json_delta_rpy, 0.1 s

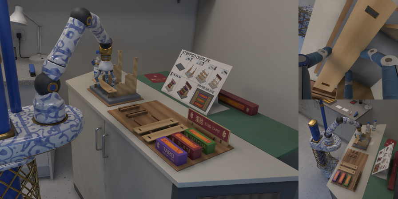R 462 229 79, 1 1 -100, 100 0 1, 63, tips 0 -46 146, 30 19 147, -31 19 147. Base. Camera -254 -1222 675, 54 75 -39, 82 -56 6

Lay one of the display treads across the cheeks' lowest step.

{"arm": {"position": {"x": 1.1, "y": -0.1, "z": -0.6}, "grip": 0.34}}
